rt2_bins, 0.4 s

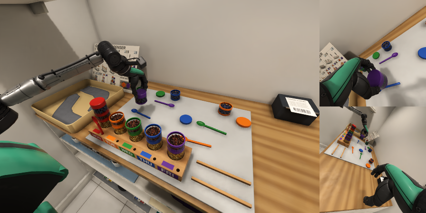R 496 -388 214, 9 24 -97, 36 90 25, 69, tips 15 5 124, 24 89 125, 6 89 126, -10 40 66, -21 40 59. L 521 376 144, -1 1 -100, -100 -9 1, 49, tips 14 -15 124, 25 -78 125, 5 -79 125, -10 -42 56, -22 -41 51. Base. Head 29 31. Camera 139 43 439, 67 41 -61, 48 -88 -7

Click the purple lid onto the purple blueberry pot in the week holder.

0 128 128 128 128 128 128 72 128 128 128 128 128 128 128 128 128 128 128 128 128 128 128 109 98 139 126 128 70 165 128 128 128 128 128 128 128 128 128 128 128 128 128 128 128 128 128 128 128 128
